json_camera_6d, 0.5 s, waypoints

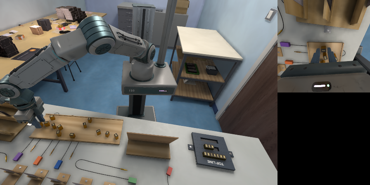R -464 142 618, -7 74 66, -6 -67 74, 25. Base. Camera 1381, 6 -74 -66
{"arm": {"position": [-0.464, 0.142, 0.618], "rotation": [-0.996, -0.011, -0.089, -0.059, -0.668, 0.742], "gripper": 0.025}, "base": [0.000, 0.000, 0.000]}

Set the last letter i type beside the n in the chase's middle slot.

{"arm": {"position": [-0.463, 0.136, 0.612], "rotation": [-0.996, -0.011, -0.089, -0.059, -0.668, 0.742], "gripper": 0.000}, "base": [0.000, 0.000, 0.000]}
